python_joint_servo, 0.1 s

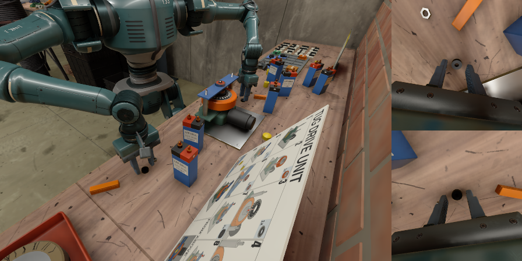R joints 84 51 -106 109 -101 72 -126, 417 -217 885, 0 0 -100, 12 -99 0, 38. L joints 68 87 -94 128 -108 70 110, 301 355 886, 0 0 -100, 91 -42 1, 38. Torso joints 441. Base. Camera 789 -303 1315, -62 46 -64, 59 80 1
right.servo_j([1.471, 0.882, -1.851, 1.904, -1.755, 1.251, -2.201])
right.gripper.move(0.038)
left.servo_j([1.179, 1.512, -1.636, 2.227, -1.880, 1.224, 1.912])
left.gripper.move(0.038)
torso.move(0.441)
base.move(0.000, 0.000, 0.000)

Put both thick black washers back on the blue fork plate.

right.servo_j([1.453, 0.871, -1.857, 1.882, -1.761, 1.241, -2.207])
left.servo_j([1.159, 1.498, -1.648, 2.211, -1.903, 1.198, 1.919])
